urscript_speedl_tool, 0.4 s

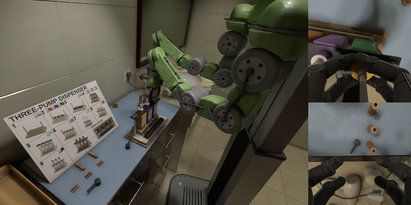R 42 421 1058, 0 100 0, -88 0 47, 49, tips 19 -32 146, 18 33 146, -18 32 146, -18 -32 146. L 30 465 794, 0 100 0, 35 0 94, 0, tips 22 -1 138, 18 -12 145, -18 -7 144, -18 16 145. Base. Camera 650, 4 52 85, 100 -8 0

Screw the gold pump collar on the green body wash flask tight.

speedl(in_tool([0.002, 0.000, 0.000, 0.00, 0.00, 0.00]), a=5) # right
rq_move(156) # right
set_thumb([0.000, 0.000, 0.000]) # right
set_index([0.000, 0.000, 0.000]) # right
set_middle([0.000, 0.000, 0.000]) # right
set_ring([0.000, 0.000, 0.000]) # right
speedl(in_tool([0.000, 0.000, 0.000, 0.00, 0.00, 0.00]), a=5) # left
rq_move(181) # left
set_thumb([0.000, 0.049, 0.008]) # left
set_index([0.000, -0.049, 0.013]) # left
set_middle([0.000, -0.051, 0.013]) # left
set_ring([0.000, 0.051, 0.013]) # left
set_base([0.000, 0.000, 0.000])
